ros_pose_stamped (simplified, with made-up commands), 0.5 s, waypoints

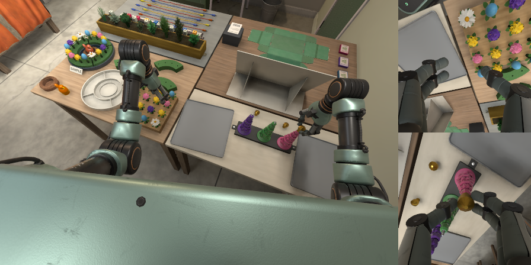R 487 -393 189, 0 1 -100, -96 -28 0, 20, tips 0 -19 146, 12 18 147, -12 18 147. L 557 230 229, 9 -7 -99, 59 81 -1, 50, tips 0 34 146, 12 -33 147, -12 -33 147. Base. Camera 116 5 815, 43 5 -90, 10 -99 0
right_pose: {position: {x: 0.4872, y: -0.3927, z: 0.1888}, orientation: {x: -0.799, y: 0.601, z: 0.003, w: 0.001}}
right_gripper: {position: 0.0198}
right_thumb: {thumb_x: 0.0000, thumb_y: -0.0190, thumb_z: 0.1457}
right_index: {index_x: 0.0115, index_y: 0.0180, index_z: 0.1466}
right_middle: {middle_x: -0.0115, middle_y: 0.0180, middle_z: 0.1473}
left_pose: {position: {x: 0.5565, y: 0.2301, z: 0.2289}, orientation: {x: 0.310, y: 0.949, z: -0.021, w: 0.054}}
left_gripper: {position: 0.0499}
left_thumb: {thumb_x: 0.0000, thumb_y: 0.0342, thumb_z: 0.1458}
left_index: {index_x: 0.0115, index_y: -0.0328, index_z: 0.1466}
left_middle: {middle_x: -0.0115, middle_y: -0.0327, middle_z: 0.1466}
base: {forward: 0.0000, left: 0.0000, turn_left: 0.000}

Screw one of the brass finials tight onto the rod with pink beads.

right_pose: {position: {x: 0.4863, y: -0.3923, z: 0.1894}, orientation: {x: -0.973, y: 0.231, z: 0.002, w: 0.001}}
right_gripper: {position: 0.0291}
right_thumb: {thumb_x: 0.0000, thumb_y: -0.0239, thumb_z: 0.1455}
right_index: {index_x: 0.0115, index_y: 0.0217, index_z: 0.1462}
right_middle: {middle_x: -0.0115, middle_y: 0.0228, middle_z: 0.1465}
left_pose: {position: {x: 0.5565, y: 0.2302, z: 0.2288}, orientation: {x: 0.310, y: 0.949, z: -0.021, w: 0.054}}
left_gripper: {position: 0.0500}
left_thumb: {thumb_x: 0.0000, thumb_y: 0.0343, thumb_z: 0.1458}
left_index: {index_x: 0.0115, index_y: -0.0325, index_z: 0.1465}
left_middle: {middle_x: -0.0115, middle_y: -0.0325, middle_z: 0.1465}
